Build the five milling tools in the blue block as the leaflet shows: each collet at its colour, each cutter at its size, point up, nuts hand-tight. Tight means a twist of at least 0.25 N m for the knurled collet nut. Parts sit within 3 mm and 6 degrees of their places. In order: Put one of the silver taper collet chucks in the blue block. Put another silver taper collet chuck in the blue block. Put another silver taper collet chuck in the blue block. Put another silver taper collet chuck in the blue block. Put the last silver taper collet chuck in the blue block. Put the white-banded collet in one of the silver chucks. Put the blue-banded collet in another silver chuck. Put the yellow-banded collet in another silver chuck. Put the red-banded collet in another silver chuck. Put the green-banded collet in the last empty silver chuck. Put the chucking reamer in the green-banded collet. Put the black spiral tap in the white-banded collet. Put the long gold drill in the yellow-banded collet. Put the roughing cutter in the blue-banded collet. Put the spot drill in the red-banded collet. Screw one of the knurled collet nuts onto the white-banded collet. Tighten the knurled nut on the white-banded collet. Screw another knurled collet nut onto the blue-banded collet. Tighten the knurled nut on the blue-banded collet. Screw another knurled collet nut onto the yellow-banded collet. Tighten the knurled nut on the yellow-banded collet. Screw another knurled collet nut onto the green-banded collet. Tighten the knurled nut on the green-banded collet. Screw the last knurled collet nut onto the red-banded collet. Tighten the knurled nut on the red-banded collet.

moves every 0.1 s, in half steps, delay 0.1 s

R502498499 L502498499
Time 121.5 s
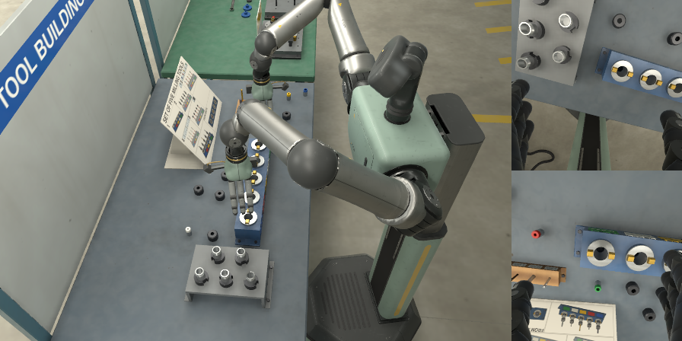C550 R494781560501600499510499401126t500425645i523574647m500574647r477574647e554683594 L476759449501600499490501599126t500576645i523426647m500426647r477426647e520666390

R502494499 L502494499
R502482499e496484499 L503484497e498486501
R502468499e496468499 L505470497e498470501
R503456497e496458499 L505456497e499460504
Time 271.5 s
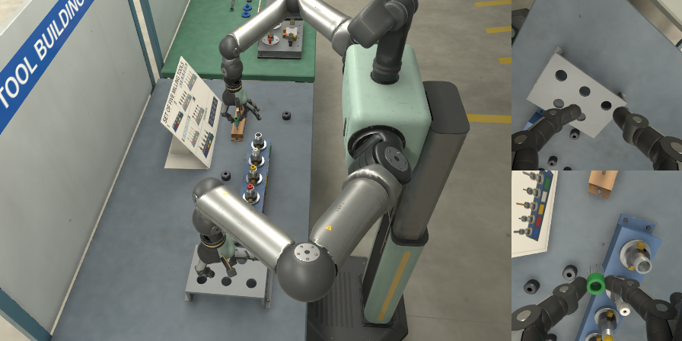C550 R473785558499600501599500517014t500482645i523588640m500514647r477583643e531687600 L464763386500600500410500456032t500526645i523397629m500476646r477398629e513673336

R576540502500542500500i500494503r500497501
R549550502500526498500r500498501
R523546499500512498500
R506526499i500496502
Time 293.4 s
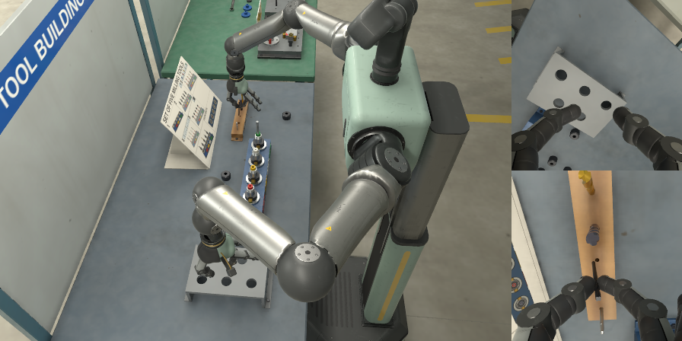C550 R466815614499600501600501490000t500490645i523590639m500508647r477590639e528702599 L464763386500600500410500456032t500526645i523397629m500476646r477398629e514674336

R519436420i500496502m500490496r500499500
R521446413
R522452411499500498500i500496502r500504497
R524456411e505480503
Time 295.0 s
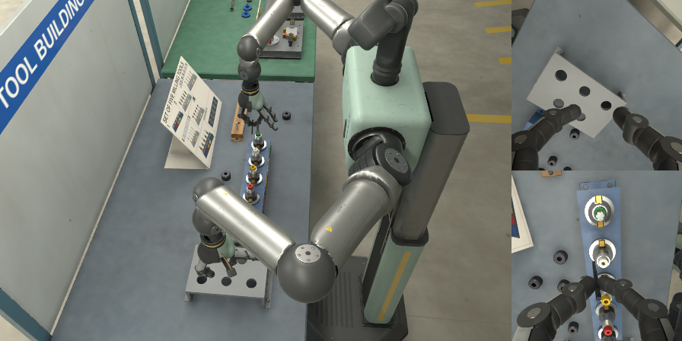C550 R484776540499600501599501490000t500490645i523582643m500508647r477586642e524679595 L464763386500600500410500456032t500526645i523397629m500476646r477398629e514674336

R508518485
R503506497498500500500
hold
R504498501
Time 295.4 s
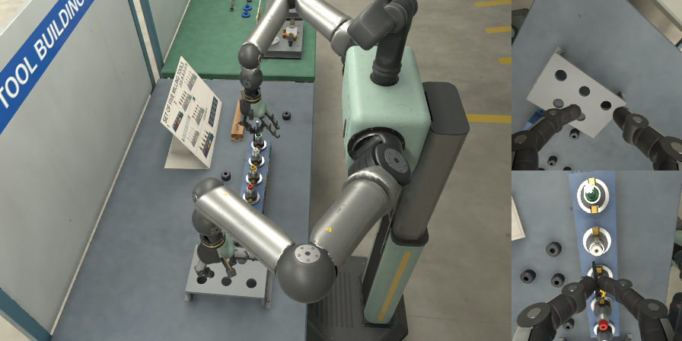C550 R485779535500600501599500490000t500490645i523582643m500508647r477586642e521680593 L464763386500600500410500456032t500526645i523397629m500476646r477398629e514674336

hold
hold
R500522502500500492500
R499546504502500484500
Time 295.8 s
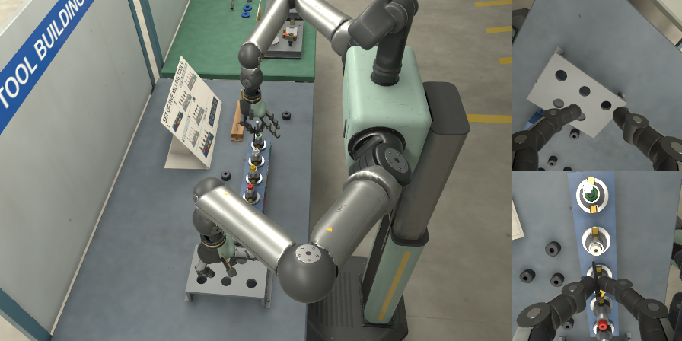C550 R486779535500600500599500490000t500490645i523582643m500508647r477586642e521680593 L464763386500600500410500456032t500526645i523397629m500476646r477398629e514674336

R499546504501500488500
R500532502
R504516501500500500500
R506504501
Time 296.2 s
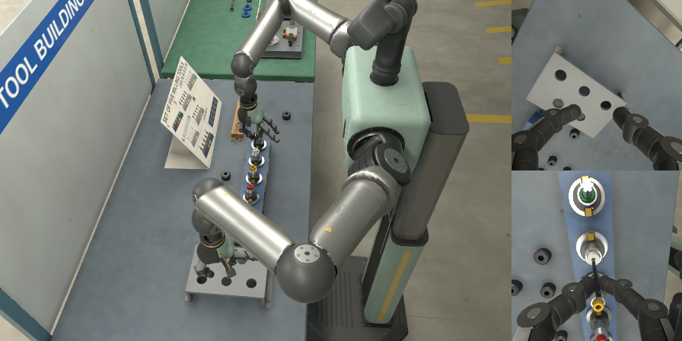C550 R485788535508600501599492490000t500490645i523582643m500508647r477586642e516685590 L463763386500600500410500456032t500526645i523397629m500476646r477398629e514674336

hold
hold
hold
hold
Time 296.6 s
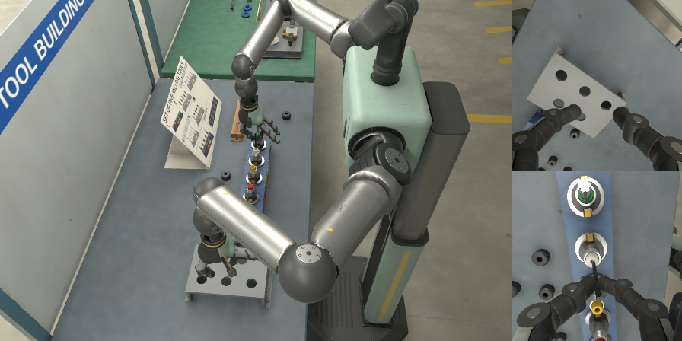C550 R486788535508600501599492490000t500490645i523582643m500508647r477586642e516685590 L464763386500600500410500456032t500526645i523397629m500476646r477398629e514674336

R500500502
hold
hold
hold
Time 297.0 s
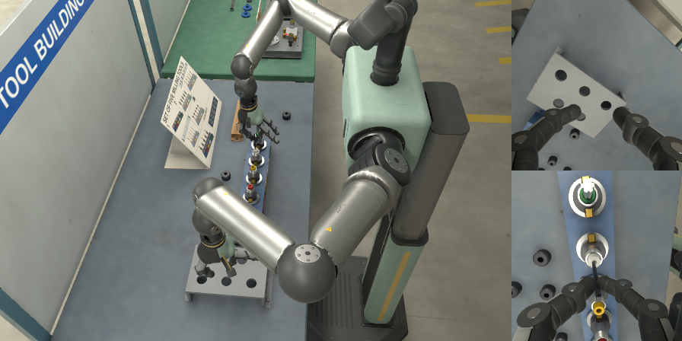C550 R485789536508600501599492490000t500490645i523582643m500508647r477586642e516685590 L464763386500600500410500456032t500526645i523397629m500476646r477398629e514674336

hold
R502502499
hold
R504504499
R504504501
